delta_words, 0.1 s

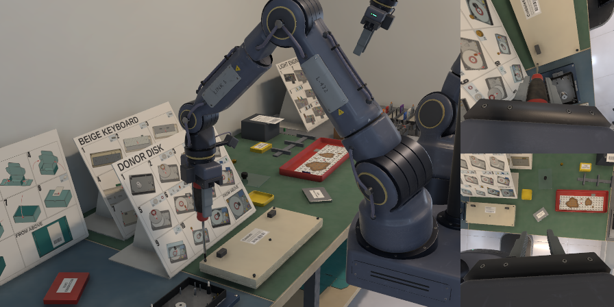R 344 291 1617, -36 92 16, 40 -1 92, 38. L -76 583 1248, 0 100 1, 54 0 -84, 29. Base. Camera 754, -1 34 94, 100 2 0

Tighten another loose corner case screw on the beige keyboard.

R right 0 tipaway 0 L near 1 ccw 31 close 29 B500500500
